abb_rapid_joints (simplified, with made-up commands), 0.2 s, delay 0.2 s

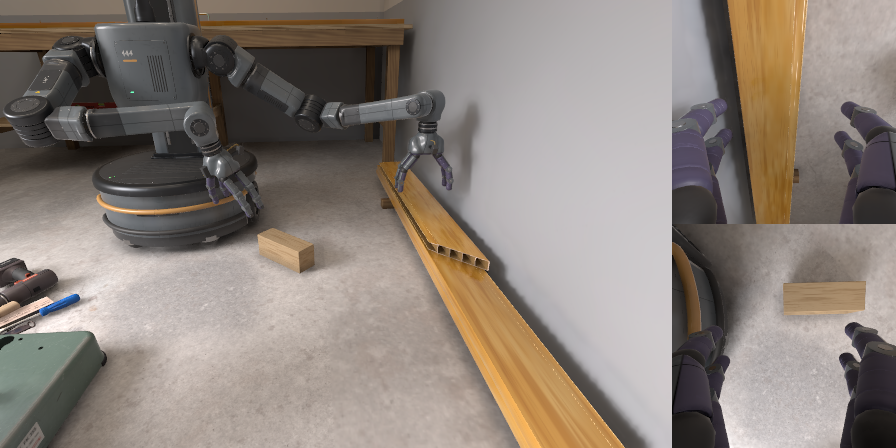R joints 65 1 -93 102 75 -77 53, 345 280 217, -22 21 -95, 69 73 1, 151, tips 22 -88 176, 22 88 176, -22 88 176, -22 -88 176. L joints -14 52 50 70 44 -100 44, 267 893 227, 1 1 -100, 1 -100 -1, 145, tips 22 82 176, 22 -82 176, -22 -82 176, -22 82 176. Torso joints 24. Camera 1444 536 635, -91 5 -42, 6 100 -1
T_ROB_R: MoveAbsJ [64.6,1.4,-93.0,102.1,74.6,-77.4,53.4], v10, fine, tool0;
T_ROB_R: g_MoveTo 151.3;
T_ROB_R: Set_thumb [22.1,-87.5,175.6];
T_ROB_R: Set_index [22.1,87.5,176.1];
T_ROB_R: Set_middle [-22.1,87.6,176.1];
T_ROB_R: Set_ring [-22.1,-87.6,175.8];
T_ROB_L: MoveAbsJ [-14.4,51.5,49.6,70.2,43.8,-100.2,44.0], v10, fine, tool0;
T_ROB_L: g_MoveTo 144.8;
T_ROB_L: Set_thumb [22.1,82.0,175.8];
T_ROB_L: Set_index [22.1,-82.0,175.7];
T_ROB_L: Set_middle [-22.1,-82.2,176.2];
T_ROB_L: Set_ring [-22.1,82.2,176.1];
Set_torso [24.1];

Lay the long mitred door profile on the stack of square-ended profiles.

T_ROB_R: Set_thumb [22.1,-87.4,175.7];
T_ROB_R: Set_index [22.1,87.0,175.7];
T_ROB_R: Set_middle [-22.1,87.1,175.6];
T_ROB_R: Set_ring [-22.1,-87.5,175.8];
T_ROB_L: MoveAbsJ [-14.5,51.3,50.0,70.9,43.9,-101.3,44.2], v20, fine, tool0;
T_ROB_L: g_MoveTo 145.2;
T_ROB_L: Set_thumb [22.1,82.4,175.8];
T_ROB_L: Set_index [22.1,-82.2,175.5];
T_ROB_L: Set_middle [-22.1,-82.1,176.3];
T_ROB_L: Set_ring [-22.1,82.1,176.1];
